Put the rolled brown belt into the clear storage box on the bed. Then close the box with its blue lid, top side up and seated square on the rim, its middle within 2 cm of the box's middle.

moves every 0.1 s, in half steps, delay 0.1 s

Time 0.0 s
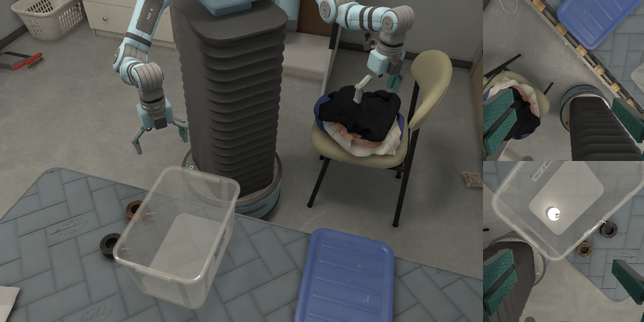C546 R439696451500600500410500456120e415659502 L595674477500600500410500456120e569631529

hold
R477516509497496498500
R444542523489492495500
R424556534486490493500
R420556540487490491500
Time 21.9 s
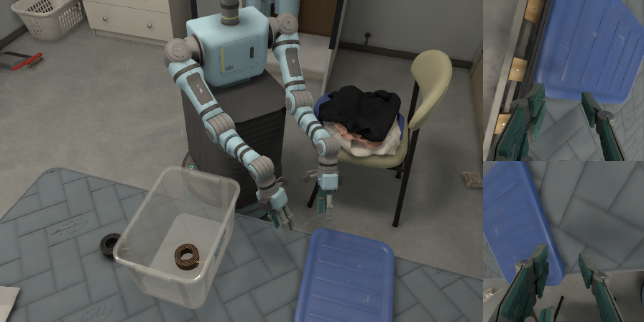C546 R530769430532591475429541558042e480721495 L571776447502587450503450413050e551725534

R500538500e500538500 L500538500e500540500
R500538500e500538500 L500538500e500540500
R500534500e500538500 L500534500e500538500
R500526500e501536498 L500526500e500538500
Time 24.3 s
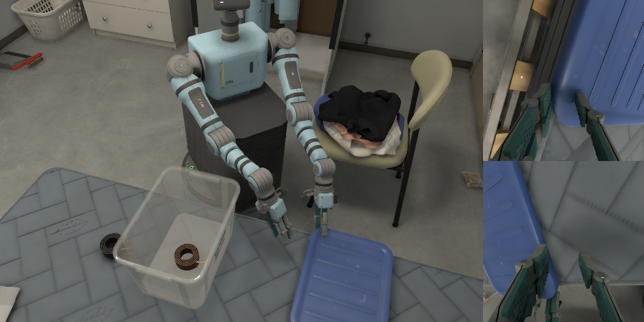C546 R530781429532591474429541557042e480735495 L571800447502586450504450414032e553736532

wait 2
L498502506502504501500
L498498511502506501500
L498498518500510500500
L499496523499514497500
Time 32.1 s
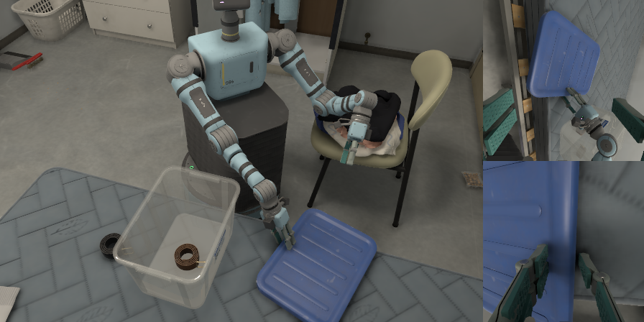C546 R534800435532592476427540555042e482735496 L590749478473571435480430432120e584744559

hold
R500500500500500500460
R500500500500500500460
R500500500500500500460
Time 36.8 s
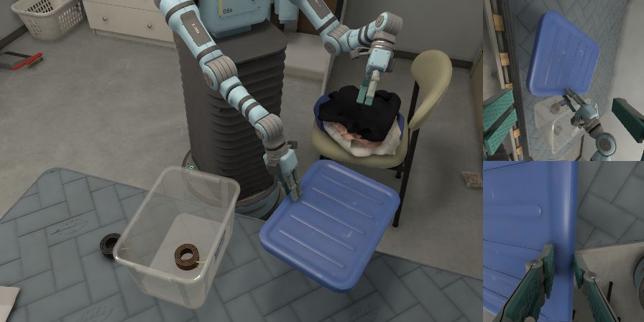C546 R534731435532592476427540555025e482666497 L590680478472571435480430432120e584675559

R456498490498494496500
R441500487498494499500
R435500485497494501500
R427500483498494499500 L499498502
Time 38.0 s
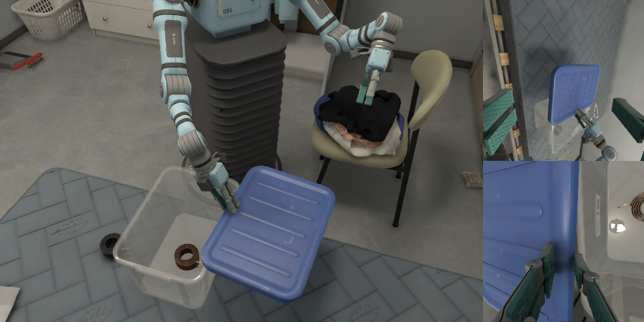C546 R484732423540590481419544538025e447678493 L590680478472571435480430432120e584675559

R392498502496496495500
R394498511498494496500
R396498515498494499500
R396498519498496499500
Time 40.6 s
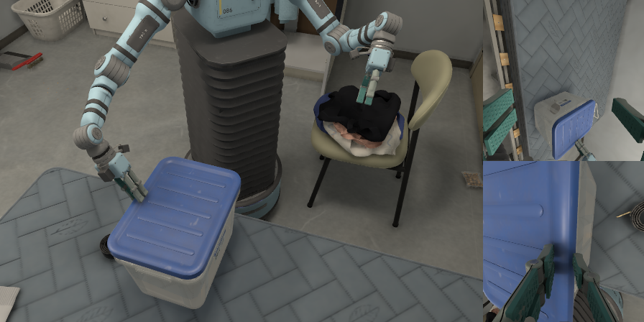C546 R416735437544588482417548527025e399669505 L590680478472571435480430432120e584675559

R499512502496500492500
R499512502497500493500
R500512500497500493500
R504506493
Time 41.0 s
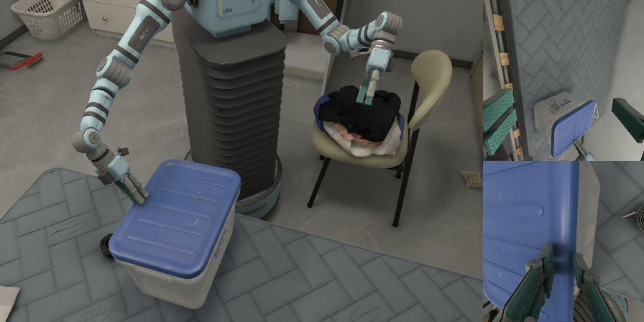C546 R416739437548585480419552526025e401670504 L590680478472571435480430432120e584675559

R506502487
R504504491501500498500
R505506496506500499500
R507506500507500504500
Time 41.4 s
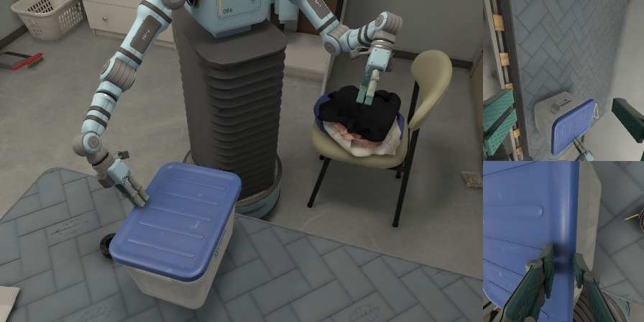C546 R416740436549585480419553526025e404670501 L590679479472571435480430432120e584675559

R507504500506500509500
R504502501503500507500
hold
hold
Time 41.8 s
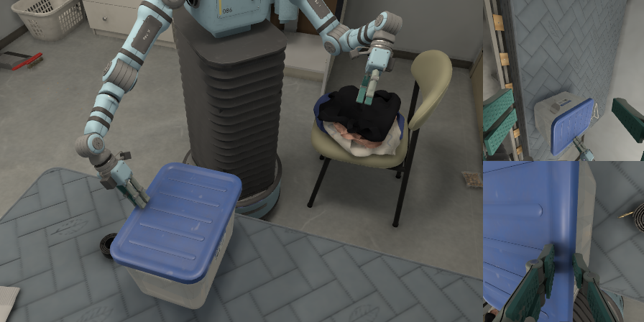C546 R417741435544588484416547528024e406670500 L590679479472571435480430432120e584675559

R504502501502500501518
hold
hold
hold
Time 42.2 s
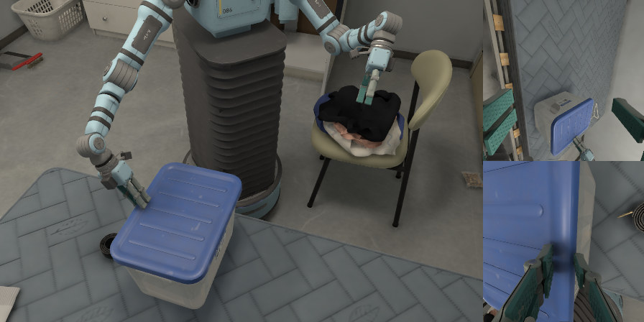C546 R417741435543589484416546528034e406671500 L590679479472571435480430432120e584675559

hold
R499500502
hold
hold
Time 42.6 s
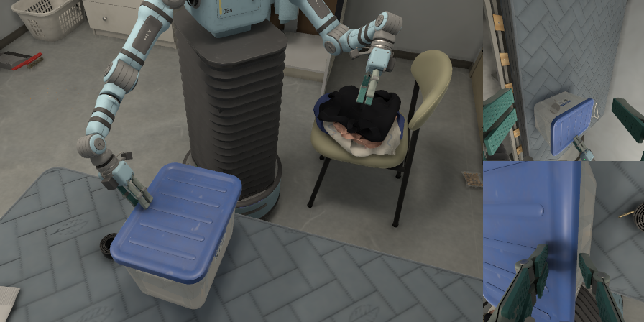C546 R417741435544589485416546529042e406671500 L590680479472571435480430432120e584675559

L502500501
R500494500
R501468496502500501500
R503442492502500504460
R516446487504500512460
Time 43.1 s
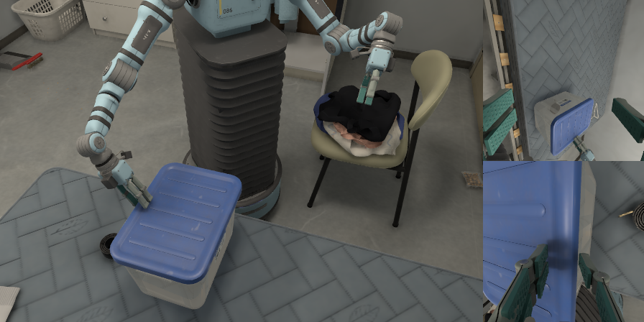C546 R417740435543589485416546529042e405670500 L590680479472571435480430432120e584675559

R533470483505500521460
R546494478506500523470 L500500500
R556512475504502522500
R564514476505502521500
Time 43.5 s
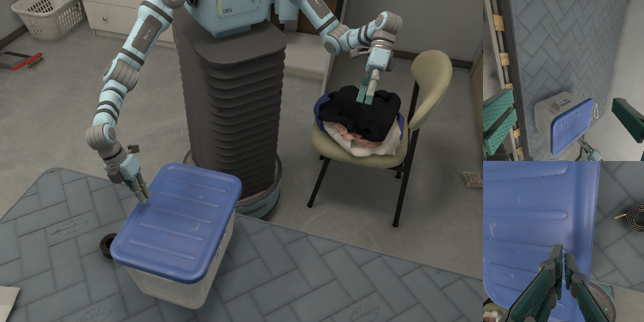C546 R423731431530595488410532530000e408671498 L590679479472571435480430432120e584675559

R573510477505502521500
R581504480505502521500
R584500482505500521500
R567506487503500517500
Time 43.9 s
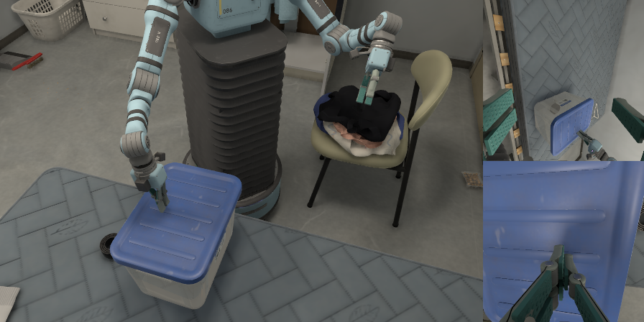C546 R439734426515599492407516533000e427673491 L590679479472571435480430432120e584675559

R548514494501498513500
R523518498
R507518500
R500518500
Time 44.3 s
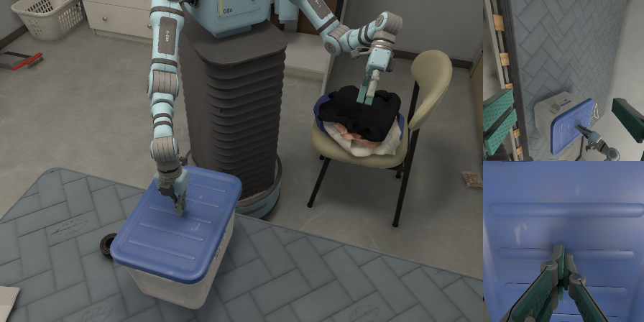C546 R450736425505600494406507532000e439671487 L590680479472571435480430432120e584675559

R500518500
R500518500
R500518500
R500520500
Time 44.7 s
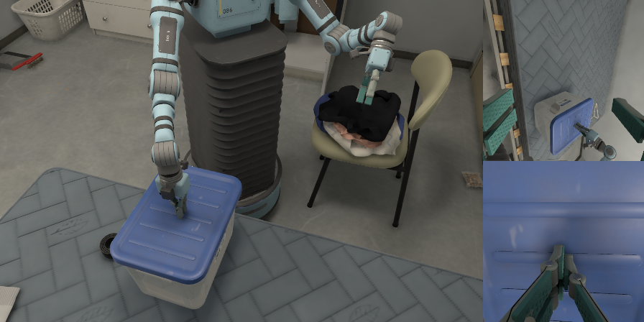C546 R450740424506600494406507532000e440671486 L590679479472571435480430432120e584675559

R500522500
hold
R499514502
hold
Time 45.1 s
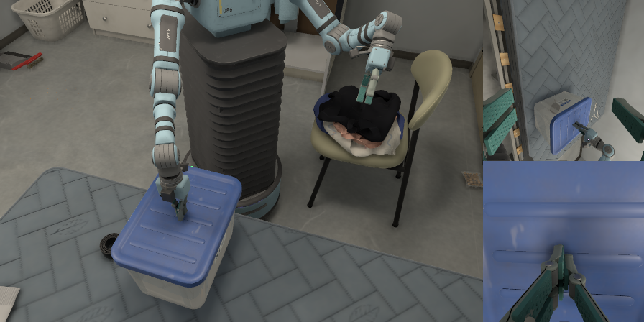C546 R450742424506600494406507532000e442669485 L590679479472571435480429432120e584675559

hold
R501470496500502500500
R501426491500502500540
R496400495501500498540
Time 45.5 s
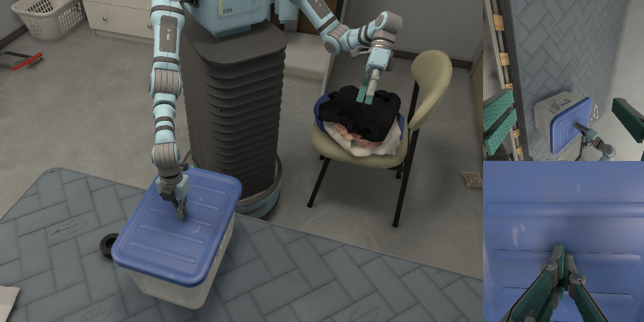C546 R450741424506600494406507532000e441670486 L590679479472571435480429432120e584675559

R496394502501500498540
R494396506503500499540
R493404507503500502540
R494440506503500502540
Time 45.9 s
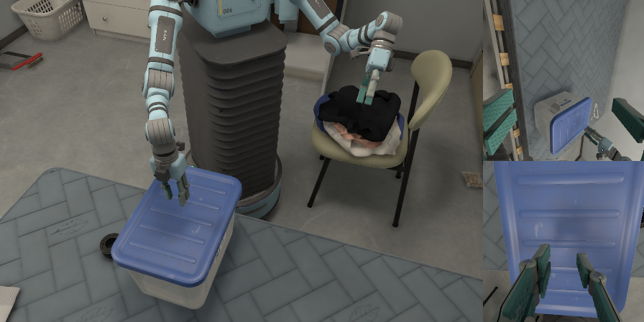C546 R450720423506600493406508533036e436669486 L590679479472571435480430432120e584675559

R497480501503500499540
R500498500503500499539
hold
hold
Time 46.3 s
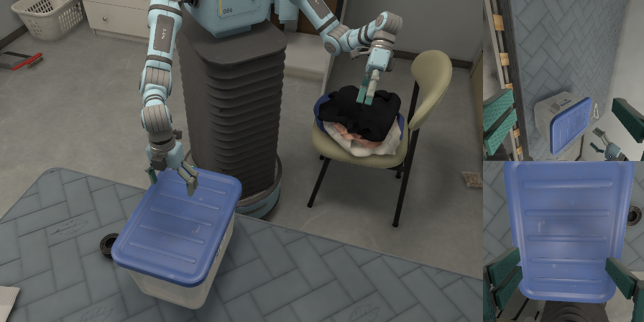C546 R449709424505600494406507533116e435667484 L590680479472571435480430432120e584675559

hold
hold
hold
hold
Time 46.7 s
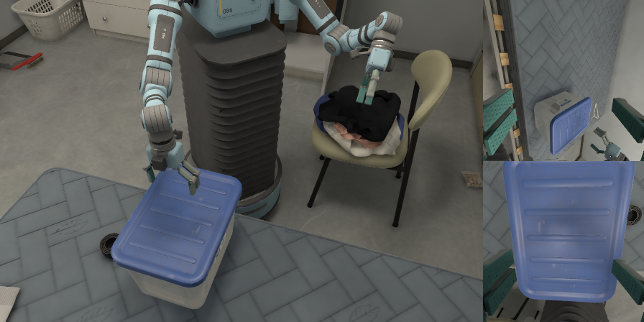C546 R449709424505600494406507533120e435667484 L590679479472571435480430432120e584675559

hold
hold
hold
hold
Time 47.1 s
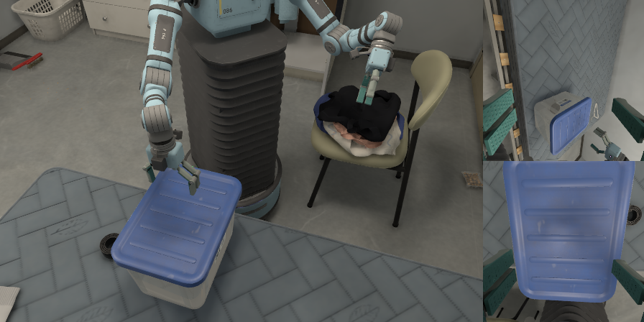C546 R449709424505600494406507533120e435667484 L590679479472571435480430432120e584675559

done
